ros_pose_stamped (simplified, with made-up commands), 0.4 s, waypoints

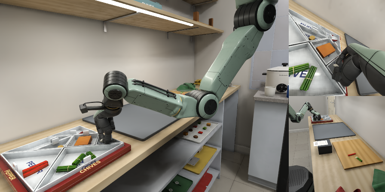R 462 492 29, 0 0 -100, 93 -36 0, 0, tips 22 41 129, 25 68 131, 8 53 79, -13 50 70. Base. Camera -56 850 333, 64 -74 -21, -76 -64 -4
pose: {position: {x: 0.4624, y: 0.4919, z: 0.0293}, orientation: {x: 0.826, y: 0.564, z: 0.000, w: 0.001}}
gripper: {position: 0.0000}
thumb: {thumb_x: 0.0217, thumb_y: 0.0414, thumb_z: 0.1291}
index: {index_x: 0.0247, index_y: 0.0680, index_z: 0.1309}
middle: {middle_x: 0.0083, middle_y: 0.0527, middle_z: 0.0792}
ring: {ring_x: -0.0131, ring_y: 0.0502, ring_z: 0.0700}
base: {forward: 0.0000, left: 0.0000, turn_left: 0.000}

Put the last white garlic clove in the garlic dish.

pose: {position: {x: 0.4624, y: 0.4919, z: 0.0335}, orientation: {x: 0.825, y: 0.564, z: 0.000, w: 0.002}}
gripper: {position: 0.0014}
thumb: {thumb_x: 0.0218, thumb_y: 0.0404, thumb_z: 0.1291}
index: {index_x: 0.0246, index_y: 0.0691, index_z: 0.1309}
middle: {middle_x: 0.0082, middle_y: 0.0527, middle_z: 0.0798}
ring: {ring_x: -0.0132, ring_y: 0.0503, ring_z: 0.0699}
